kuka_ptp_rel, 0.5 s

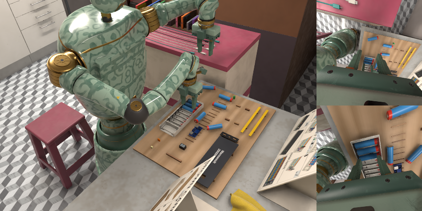R joints 81 -5 -79 89 114 -127 -134, 411 99 54, 0 0 -100, 100 -2 0, 44. L joints 114 66 -80 128 154 -129 20, 383 275 219, 0 0 -100, 100 -2 0, 44. Torso joints 256. Base. Camera 916 -653 851, -51 55 -66, 78 62 -8

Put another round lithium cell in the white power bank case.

R: PTP_REL {A1 2.08, A2 0.29, A3 -0.54, A4 -0.72, A5 1.23, A6 1.31, A7 6.58}
R: GRIP(75.9)
